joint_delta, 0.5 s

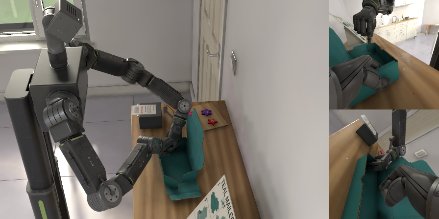R joints 27 38 -60 115 30 -46 -6, 441 -29 100, 34 5 -94, 37 91 18, 0, tips 17 37 67, 15 41 105, 5 36 62, -9 33 55, -19 33 50. L joints 53 27 -82 57 121 -73 -71, 433 99 27, -50 -9 -86, 1 99 -10, 3, tips 14 -31 104, 17 -47 106, 3 -45 105, -10 -44 102, -23 -43 92. Torso joints 892. Base. Camera 363 -1424 1397, 4 80 -60, 100 -6 -2

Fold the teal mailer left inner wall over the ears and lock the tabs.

R648614381442792601140500t500500500i500501500m500500500r500500500l500500501 L497489499476506486496497t504465480i499521490m501509496r501505498l500500499 B500500500
